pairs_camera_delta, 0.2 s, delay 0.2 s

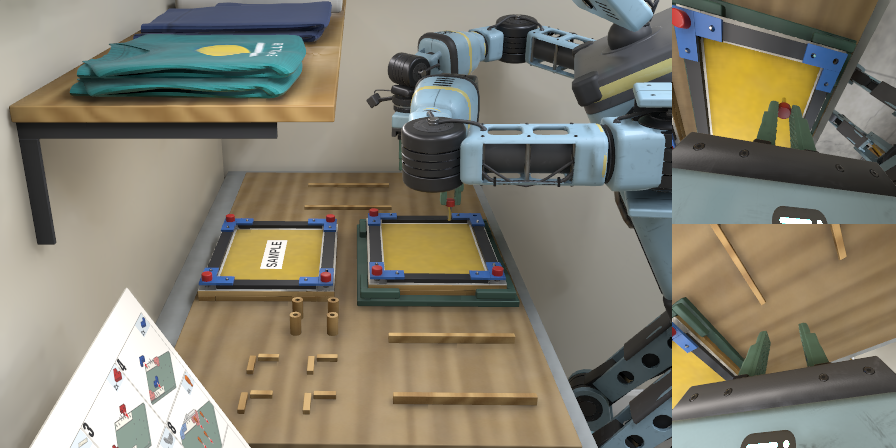R 159 -141 1713, 1 92 39, 29 -38 88, 40. L 224 -51 1479, 0 92 39, 100 1 -2, 16. Base. Camera 655, -1 -92 -39

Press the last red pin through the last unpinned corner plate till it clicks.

R: position x=+0 y=-1 z=+0 rotation rx=+0.0 ry=+0.0 rz=+0.1 | L: position x=+61 y=-17 z=+65 rotation rx=+0.3 ry=+0.0 rz=+0.0 grip=-16 | base forward=+0 left=+0 turn_left=+0.0
